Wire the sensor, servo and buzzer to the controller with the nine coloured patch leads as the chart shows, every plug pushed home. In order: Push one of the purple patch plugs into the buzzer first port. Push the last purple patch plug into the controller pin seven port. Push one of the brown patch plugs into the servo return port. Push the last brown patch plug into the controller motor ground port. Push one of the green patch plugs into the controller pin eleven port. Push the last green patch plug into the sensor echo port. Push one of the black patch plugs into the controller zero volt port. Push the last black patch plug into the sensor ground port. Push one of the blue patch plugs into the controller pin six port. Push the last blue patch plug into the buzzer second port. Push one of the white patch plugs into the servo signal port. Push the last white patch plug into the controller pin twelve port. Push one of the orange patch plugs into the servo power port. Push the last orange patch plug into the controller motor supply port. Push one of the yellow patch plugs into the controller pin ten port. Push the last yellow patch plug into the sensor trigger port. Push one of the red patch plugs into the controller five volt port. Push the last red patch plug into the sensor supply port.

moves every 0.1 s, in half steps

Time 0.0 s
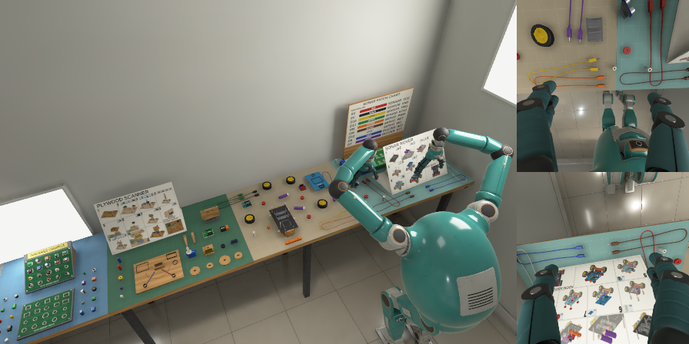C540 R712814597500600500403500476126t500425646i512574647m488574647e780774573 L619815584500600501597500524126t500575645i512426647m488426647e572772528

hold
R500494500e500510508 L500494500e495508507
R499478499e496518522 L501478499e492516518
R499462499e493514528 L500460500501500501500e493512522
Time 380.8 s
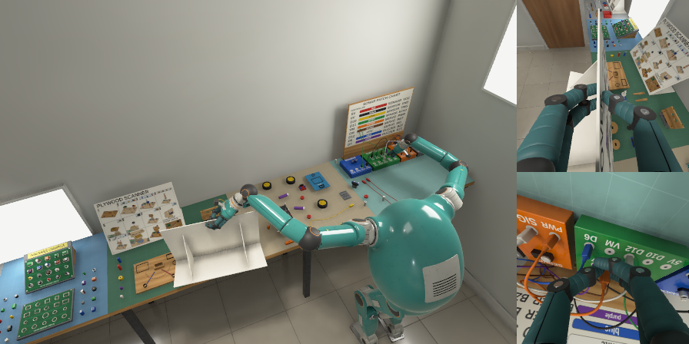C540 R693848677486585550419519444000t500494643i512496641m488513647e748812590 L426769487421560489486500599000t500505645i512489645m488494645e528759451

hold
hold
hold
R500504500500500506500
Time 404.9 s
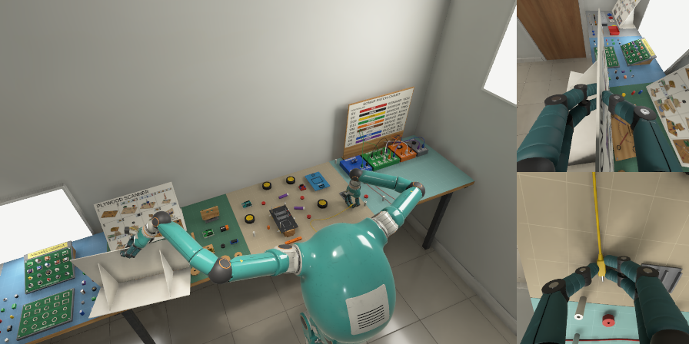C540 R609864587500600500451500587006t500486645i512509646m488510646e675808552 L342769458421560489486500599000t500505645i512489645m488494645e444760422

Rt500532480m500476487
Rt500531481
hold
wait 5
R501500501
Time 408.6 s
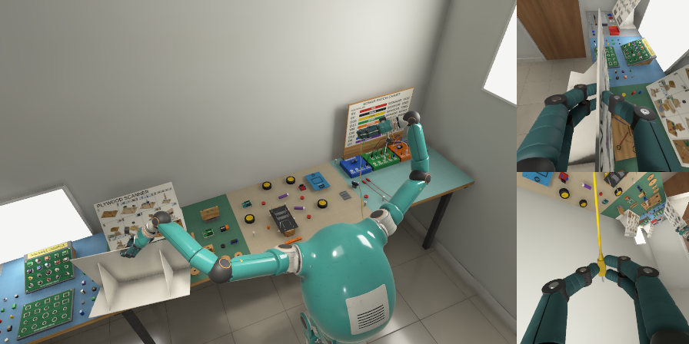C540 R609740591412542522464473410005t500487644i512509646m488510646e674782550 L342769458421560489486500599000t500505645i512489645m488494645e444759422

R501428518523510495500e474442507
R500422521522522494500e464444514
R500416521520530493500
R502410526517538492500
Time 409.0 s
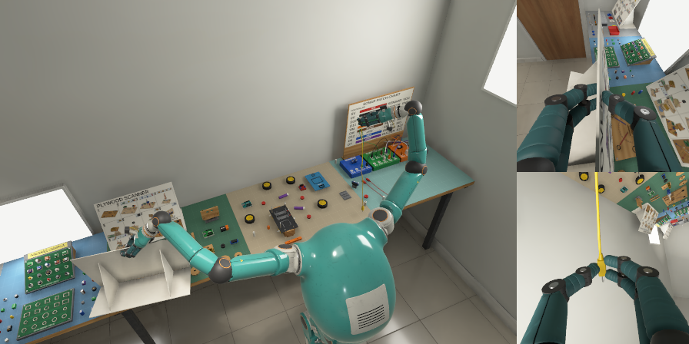C540 R609722596419542541452492413005t500487644i512509646m488510646e667769553 L342769458421560489486500599000t500505645i512489645m488494645e444760422

R500408530515546492500
R498412534509554495500
R500424535506554497500
R501442537503546500500
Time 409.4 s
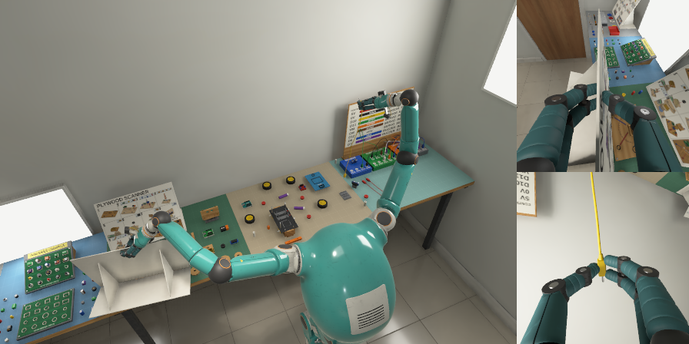C540 R610704604441543569424500435005t500487644i512509646m488510646e654753554 L342769458421560489486500599000t500505645i512489645m488494645e444760422

R502462538501534501500
R505480536501520501500
R506494530
R507500529
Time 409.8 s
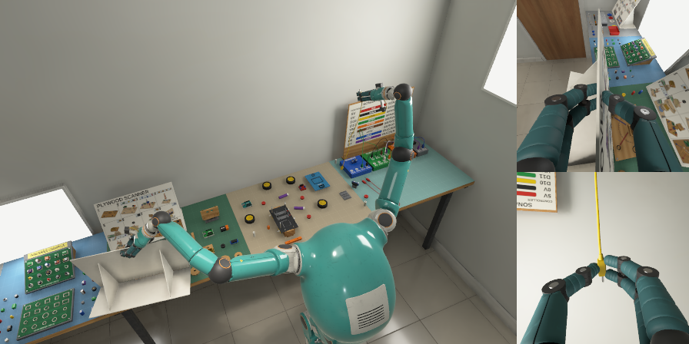C540 R611699612453542578414500448005t500487644i512509646m488510646e648747553 L342769458421560489486500599000t500505645i512489645m488494645e444760422

R509502527
R507500523
R506500519
R505498514
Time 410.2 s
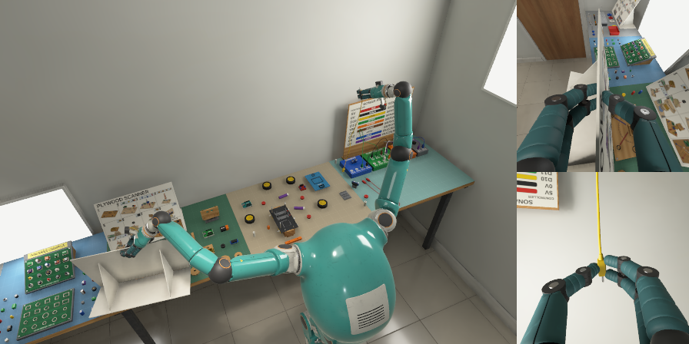C540 R612699617453542578414500448005t500487644i512509646m488510646e646747553 L342769458421560489486500599000t500505645i512489645m488494645e444760422

R504498510
hold
hold
hold
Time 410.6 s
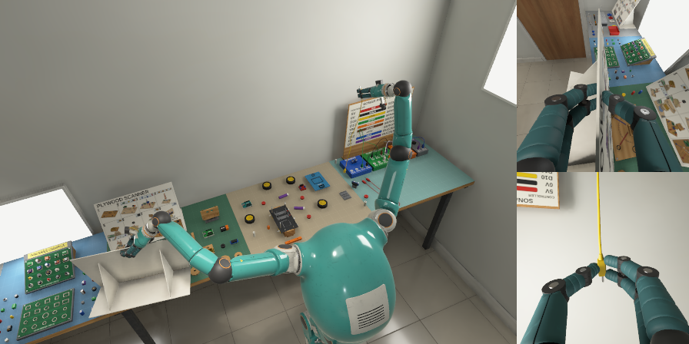C540 R613699618453542578414500448005t500487644i512509646m488510646e646746553 L342769458421560489486500599000t500505645i512489645m488494645e444760422

hold
hold
hold
hold
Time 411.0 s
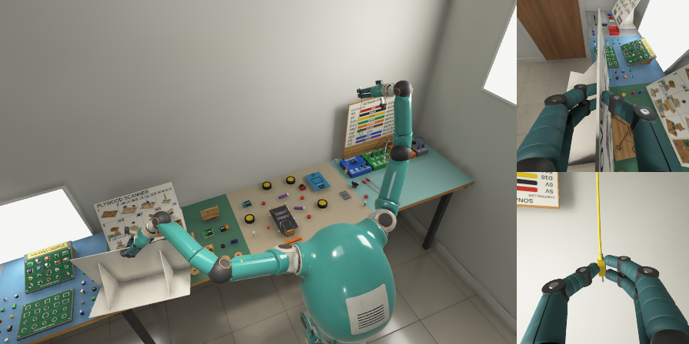C540 R613699618453542578414500448005t500487644i512509646m488510646e646746553 L342769458421560489486500599000t500505645i512489645m488494645e444760422

hold
hold
hold
hold
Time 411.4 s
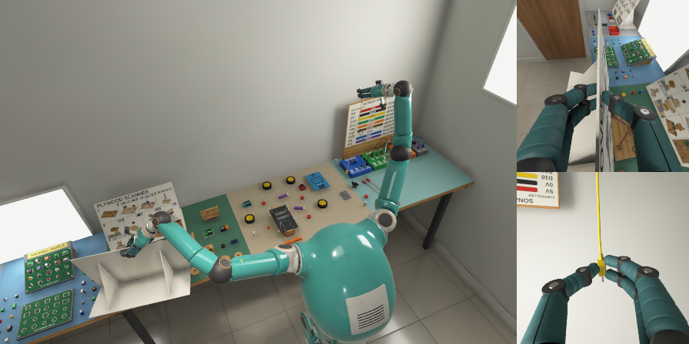C540 R613699618453542578414500448005t500487644i512509646m488510646e646746553 L342769458421560489486500599000t500505645i512489645m488494645e444760422

hold
hold
hold
hold
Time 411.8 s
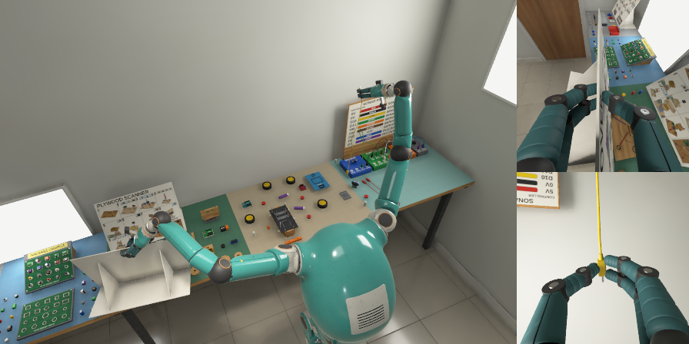C540 R613699618453542578414500448005t500487644i512509646m488510646e646746553 L342769458421560489486500599000t500505645i512489645m488494645e444760422

hold
hold
Rt500530482i500474486
hold
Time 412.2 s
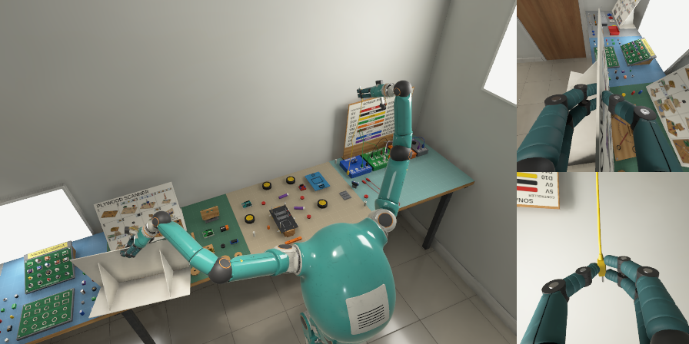C540 R613699618453542578414500448005t500487644i512509646m488510646e646746553 L342769458421560489486500599000t500505645i512489645m488494645e444760422

hold
hold
hold
hold
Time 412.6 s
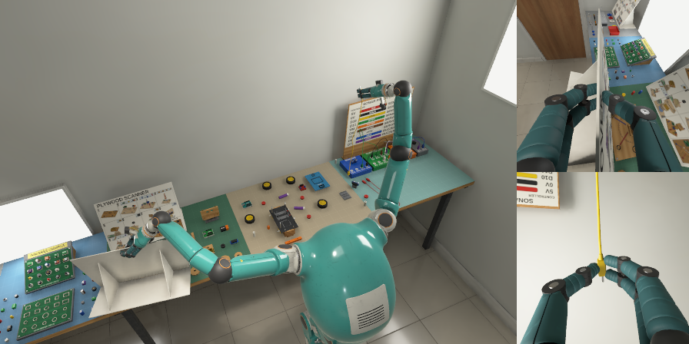C540 R613699618453542578414500448005t500487644i512509646m488510646e646746553 L342769458421560489486500599000t500505645i512489645m488494645e444760422

hold
hold
hold
hold
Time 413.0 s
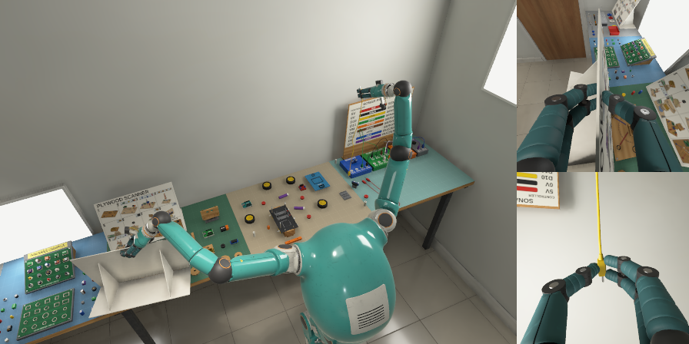C540 R613699618453542578414500448005t500487644i512509646m488510646e646746553 L342769458421560489486500599000t500505645i512489645m488494645e444760422

hold
hold
hold
hold
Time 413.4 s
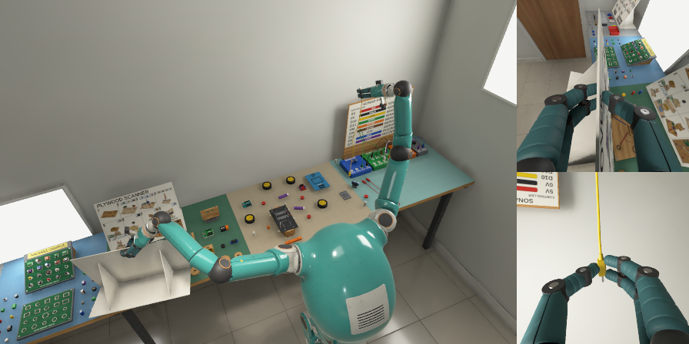C540 R613699618453542578414500448005t500487644i512509646m488510646e646746553 L342769458421560489486500599000t500505645i512489645m488494645e444760422

hold
hold
hold
hold
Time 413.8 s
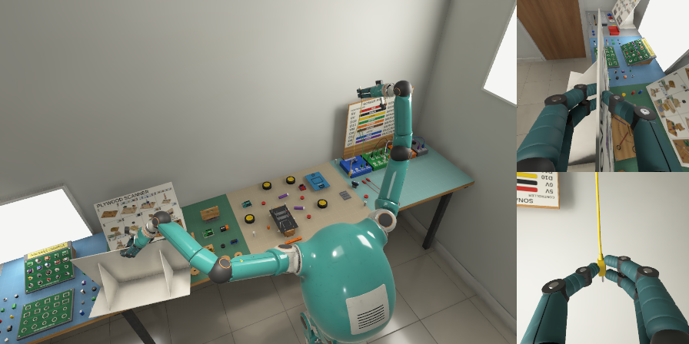C540 R613699618453542578414500448005t500487644i512509646m488510646e646746553 L342769458421560489486500599000t500505645i512489645m488494645e444760422

hold
hold
hold
B500498500
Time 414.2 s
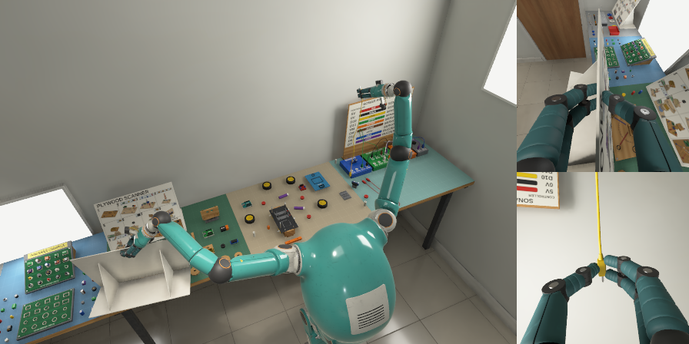C540 R613699618453542578414500448005t500487644i512509646m488510646e646746553 L342769458421560489486500599000t500505645i512489645m488494645e444760422

B500494500
B500491500
B500487500
B500483500
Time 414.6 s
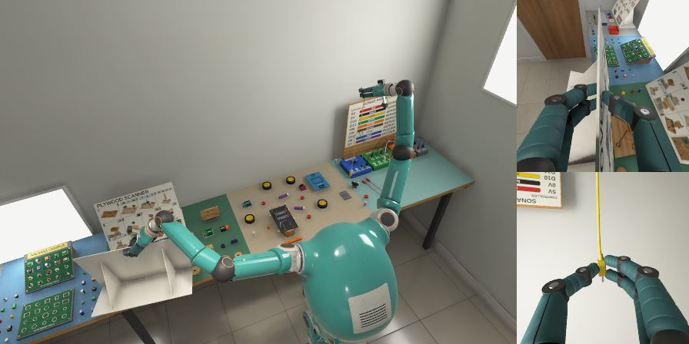C540 R616699619453542578414500448005t500487644i512509646m488510646e649746554 L345769459421560489486500599000t500505645i512489645m488494645e447760424

B500480500
B501477500
B501475500
B500472500
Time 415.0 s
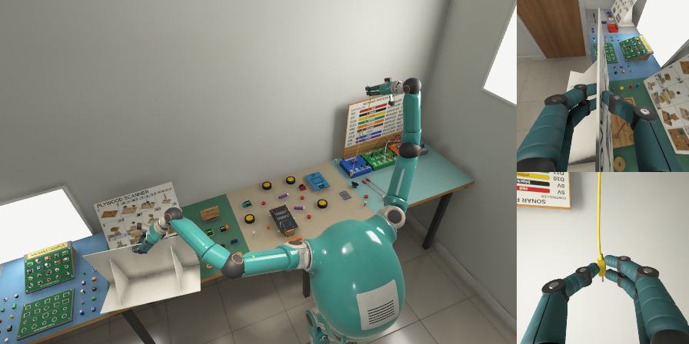C540 R625699623453542578414500448005t500487644i512509646m488510646e658746558 L354769462421560489486500599000t500505645i512489645m488494645e456760427

B500470500
B500467500
B501465500
B501464500
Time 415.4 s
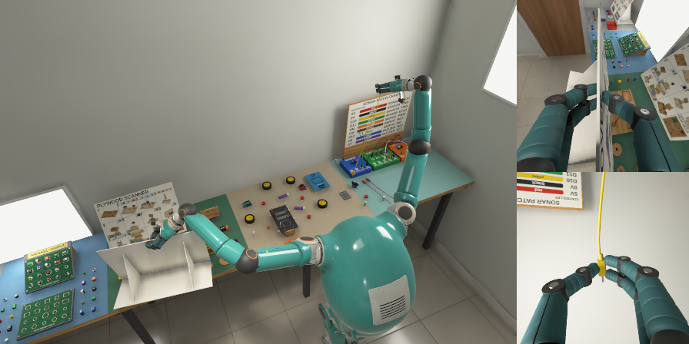C540 R637699627453542578414500448005t500487644i512509646m488510646e672746562 L366769466421560489486500599000t500505645i512490645m488493645e470760432

B500462500
B500462500
R503500497 B500461500
B501461500
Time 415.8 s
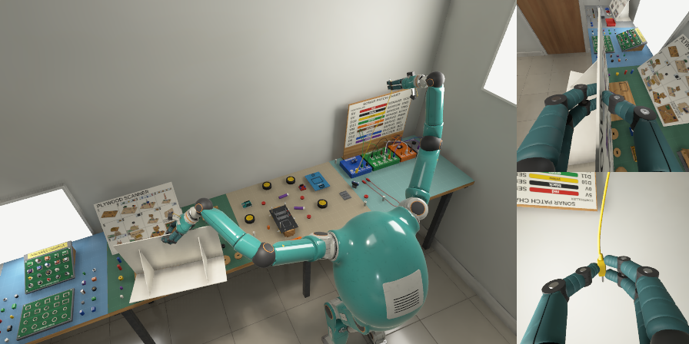C540 R654699633453542578414500448005t500487644i512509646m488510646e687746568 L383769472421560489486500599000t500505645i512490645m488493645e485760437

B501462500
B501463500
B500463500
B500464500
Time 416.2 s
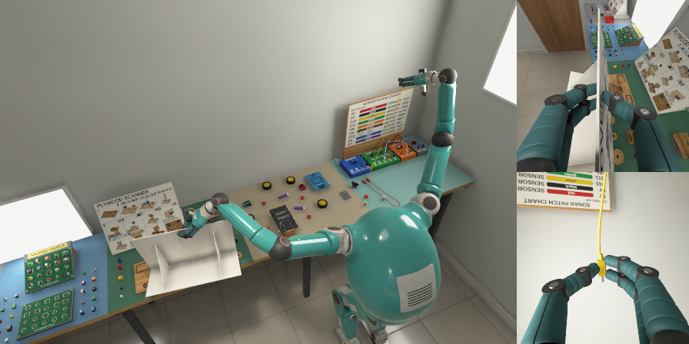C540 R668699638453542578414500448005t500487644i512509646m488510646e703746574 L397769478421560489486500599000t500505645i512489645m488494645e501760443

B500466500
B501468500
B501470500
B500472500
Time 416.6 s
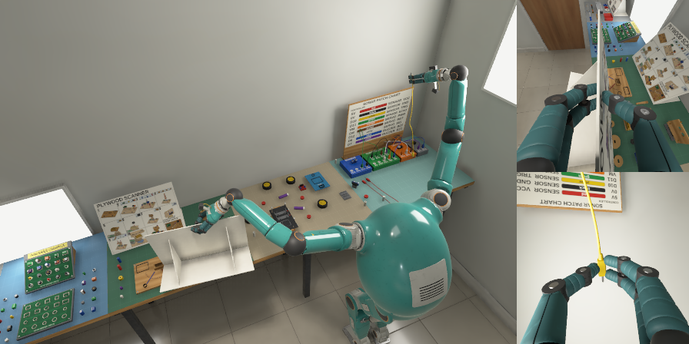C540 R683699644453542578414500448005t500487644i512509646m488510646e716746578 L412769483421560489486500599000t500505645i512489645m488494645e514760448

B500475500
B500478500
B500481500
B500485500
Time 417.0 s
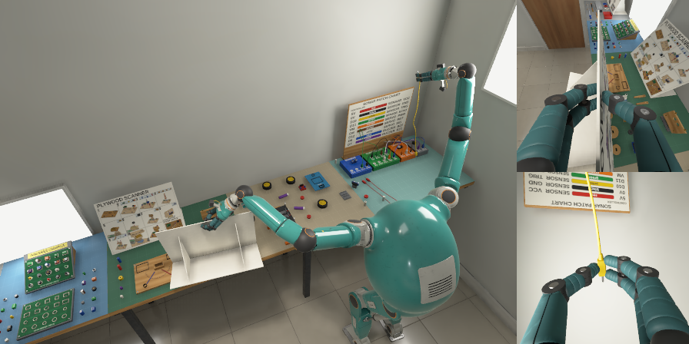C540 R693699647453542578414500448005t500487644i512509646m488510646e726746582 L422769486421560489486500599000t500505645i512489645m488494645e524760451

B500488500
B500491500
hold
B500499500
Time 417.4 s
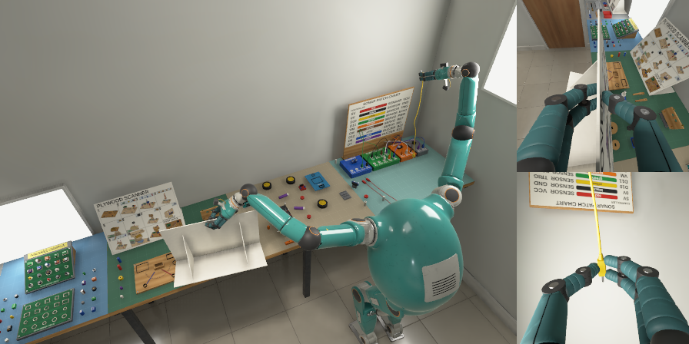C540 R697699648453542578414500448005t500487644i512509646m488510646e730746583 L426768488421560489486500599000t500505645i512489645m488494645e527760452

hold
hold
hold
hold
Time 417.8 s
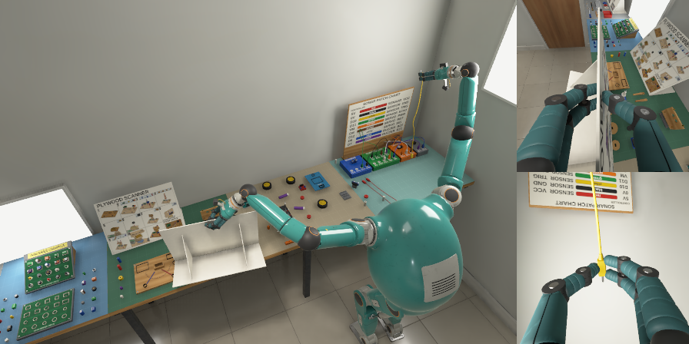C540 R696699648453542578414500448005t500487644i512509646m488510646e729746583 L425769487421560489486500599000t500505645i512489645m488494645e527760452

hold
hold
hold
hold
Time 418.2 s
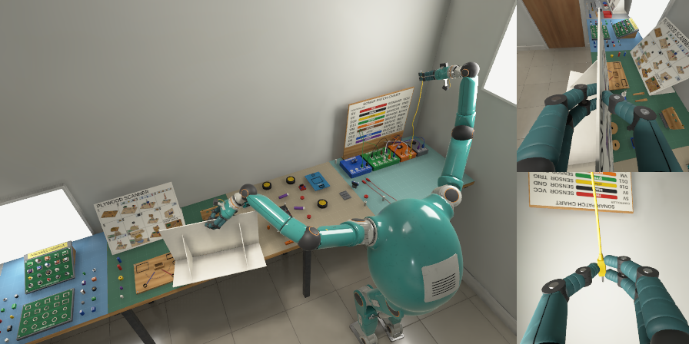C540 R696699648453542578414500448005t500487644i512509646m488510646e729746583 L425769487421560489486500599000t500505645i512489645m488494645e527760452

hold
hold
R500524500
R501552501
